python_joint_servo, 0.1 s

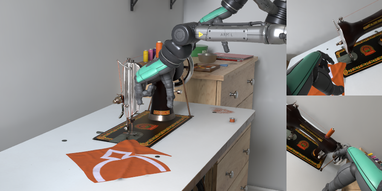R joints 121 15 -77 93 68 -98 75, 546 56 243, 0 0 -100, 100 0 0, 96, tips 15 -12 123, 21 106 124, 4 106 125, -13 107 122, -28 104 102. L joints -7 104 24 97 106 -48 19, 585 404 133, 1 -25 -97, -100 -5 1, 47, tips 15 -4 124, 15 -88 126, 6 -44 75, -10 -40 66, -21 -39 60. Torso joints 123. Camera 127 1478 399, 41 -89 -21, -91 -42 1
right.servo_j([2.118, 0.253, -1.337, 1.629, 1.191, -1.713, 1.303])
right.gripper.move(0.096)
right.move_thumb(0.015, -0.012, 0.123)
right.move_index(0.021, 0.106, 0.124)
right.move_middle(0.004, 0.106, 0.125)
right.move_ring(-0.013, 0.107, 0.122)
right.move_little(-0.028, 0.104, 0.102)
left.servo_j([-0.126, 1.817, 0.411, 1.685, 1.843, -0.843, 0.328])
left.gripper.move(0.047)
left.move_thumb(0.015, -0.004, 0.124)
left.move_index(0.015, -0.088, 0.126)
left.move_middle(0.006, -0.044, 0.075)
left.move_ring(-0.010, -0.040, 0.066)
left.move_little(-0.021, -0.039, 0.060)
torso.move(0.123)

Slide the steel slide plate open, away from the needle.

right.servo_j([2.118, 0.253, -1.337, 1.629, 1.192, -1.713, 1.303])
left.servo_j([-0.427, 1.964, 0.528, 1.494, 2.112, -0.668, 0.191])
left.gripper.move(0.042)
left.move_thumb(0.015, -0.007, 0.124)
left.move_index(0.015, -0.084, 0.126)
left.move_middle(0.006, -0.044, 0.074)
